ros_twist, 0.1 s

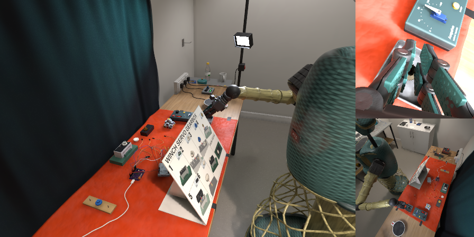R 473 -552 52, 70 -9 -71, -12 -99 0, 10. Base. Camera 594 616 701, 5 -87 -50, -100 -3 -5

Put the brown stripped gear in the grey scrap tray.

twist: {linear: {x: -0.001, y: -0.003, z: -0.019}, angular: {x: 0.00, y: 0.00, z: 0.00}}
gripper: {position: 0.000}
cmd_vel: {linear: {x: 0.000, y: 0.000}, angular: {z: 0.00}}
